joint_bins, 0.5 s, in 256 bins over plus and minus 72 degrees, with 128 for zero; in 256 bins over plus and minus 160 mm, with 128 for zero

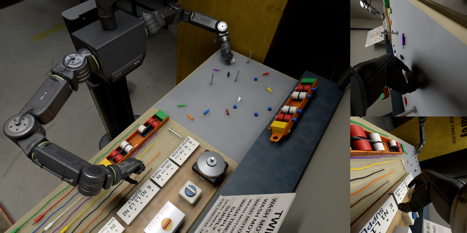R joints 81 73 -85 86 138 -69 -112, 513 -325 971, 41 25 -88, -27 95 14, 31, tips 13 10 105, 13 69 106, 5 37 62, -8 33 55, -18 32 50. L joints 126 114 -134 85 132 -54 -137, 385 568 873, 68 18 -71, -26 97 0, 18, tips 13 -18 104, 13 -60 105, 5 -36 58, -8 -34 52, -17 -34 47. Torso joints 692. Base. Camera 820 -501 1748, -38 47 -79, 77 64 1

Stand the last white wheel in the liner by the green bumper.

128 128 128 128 128 128 128 98 128 128 128 128 128 128 128 128 128 128 128 128 128 128 128 109 125 159 149 112 120 166 10 128 128 128 128 128 128 128 128 125 128 128 126 128 128 126 128 128 128 128
